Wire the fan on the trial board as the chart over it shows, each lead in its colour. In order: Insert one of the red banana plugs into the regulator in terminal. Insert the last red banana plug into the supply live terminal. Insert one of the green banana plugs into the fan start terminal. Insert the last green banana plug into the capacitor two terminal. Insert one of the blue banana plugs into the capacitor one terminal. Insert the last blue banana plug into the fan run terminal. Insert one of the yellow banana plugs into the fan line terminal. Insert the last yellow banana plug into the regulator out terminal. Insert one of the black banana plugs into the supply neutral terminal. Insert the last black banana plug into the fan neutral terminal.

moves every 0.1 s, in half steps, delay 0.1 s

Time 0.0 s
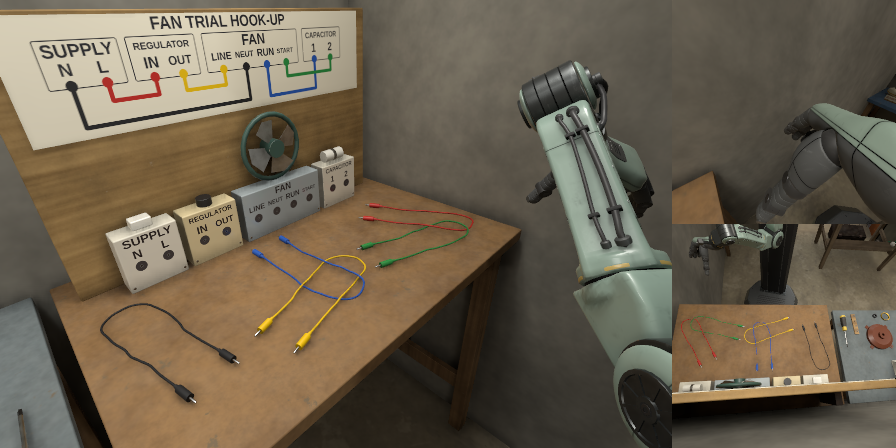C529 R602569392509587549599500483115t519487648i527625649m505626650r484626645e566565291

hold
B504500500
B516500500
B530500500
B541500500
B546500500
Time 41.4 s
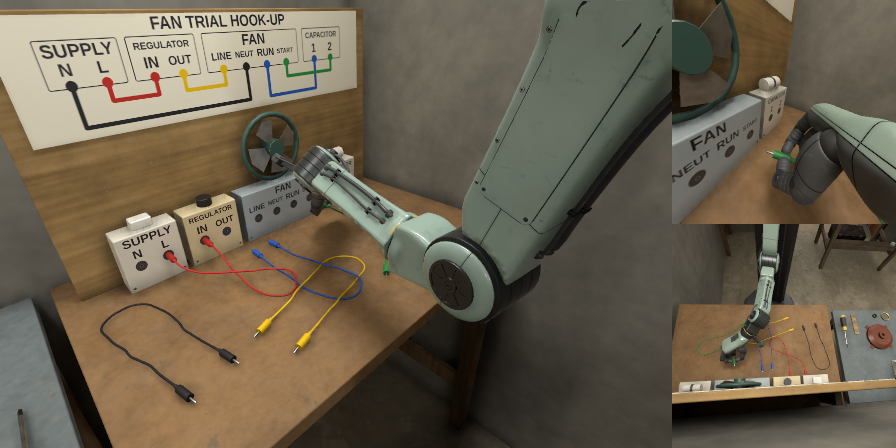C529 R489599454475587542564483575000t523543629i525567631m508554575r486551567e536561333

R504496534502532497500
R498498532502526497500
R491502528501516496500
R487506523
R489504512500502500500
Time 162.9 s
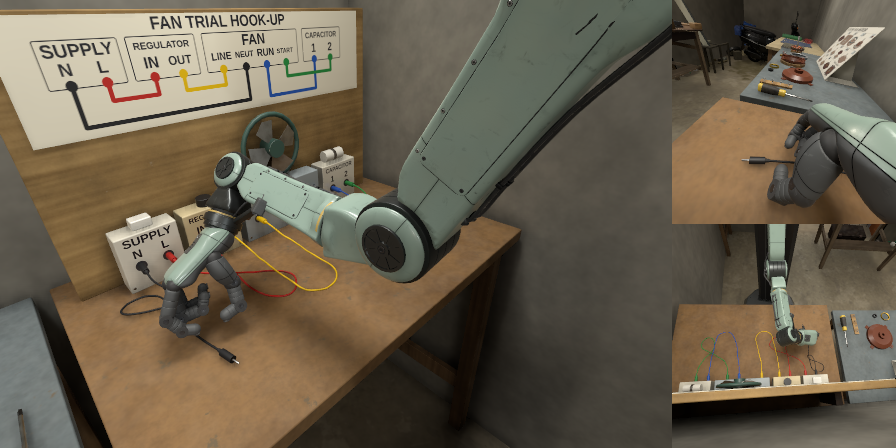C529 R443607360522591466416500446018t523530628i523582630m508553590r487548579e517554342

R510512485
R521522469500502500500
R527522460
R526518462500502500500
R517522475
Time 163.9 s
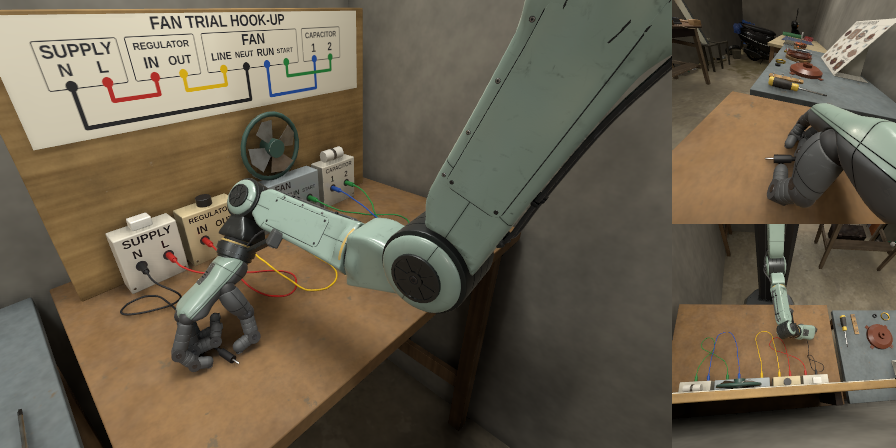C529 R449616351521591465415500447018t523530628i523582630m508553590r487548579e525558334

Rt500504499i501494498m500500496r500501497
Rt500508498i501491497r500500496
Rt500509498i501491497m500500496
Rt500507498m500500496r500500497
Rt500505499i501496499m500500496r500500497
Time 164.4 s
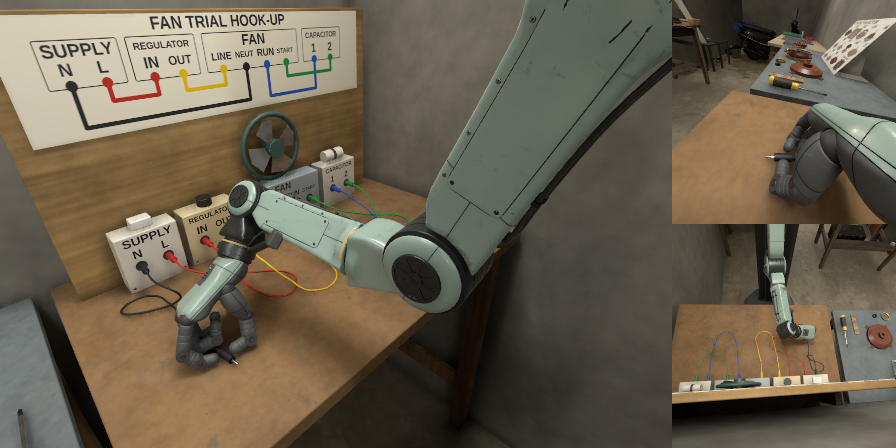C529 R449616351522591465415500447005t523538626i524572627m508553585r487548575e525558334

Rt500504500i501496500m500500496r500500497
Rt500501501i500499501m500500496r500501497
Rt499499501i499500502m500500496r500501497
Rt499501500i499499501m500500497r500501497
Ri500498501m500501497r500501497
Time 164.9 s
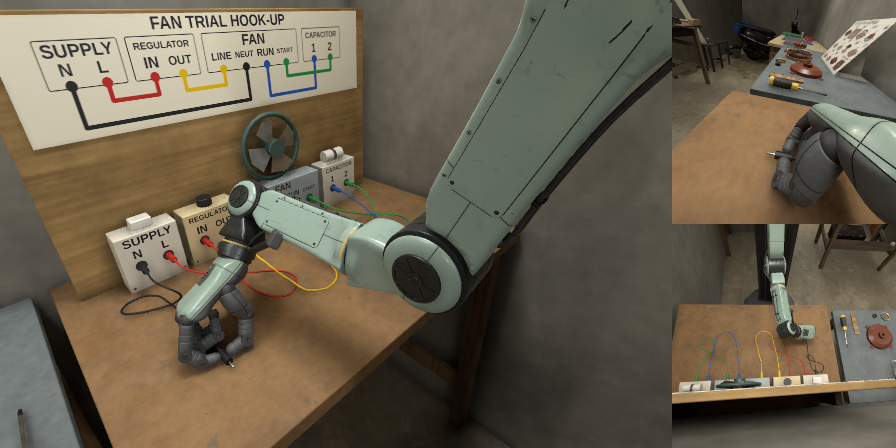C529 R449616351521591465415500447001t523541627i525570628m508553578r487550571e525558334

Rt500503500i500497500
Rt500503500i500497499r499501498
Rt501505499i501496498r499501499
Rt500506498i501495498
Ri501494497r500501500
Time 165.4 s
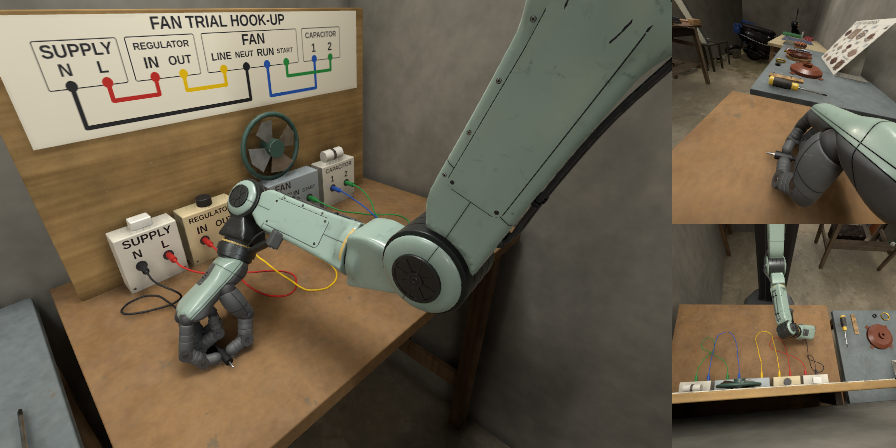C529 R449616351521591465415500447000t523542627i525569629m508554576r486551568e525558334

hold
Rt500508497i501493497
hold
hold
R500502500i501492497
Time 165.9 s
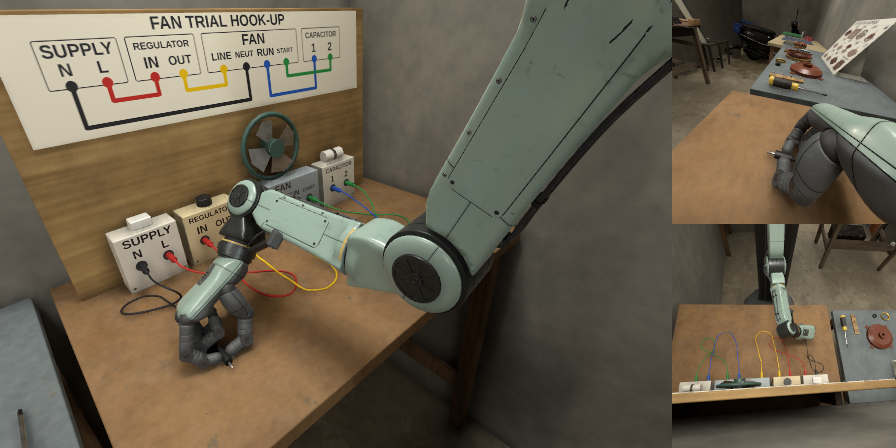C529 R449616351521591465415500447000t523543627i525568629m508554576r486552568e525558334

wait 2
R500494500
R502486501500502500500
R502472508500508500500t500506498i501495498
R506462516500516500500t500503499i500498499
R508468527501526498500
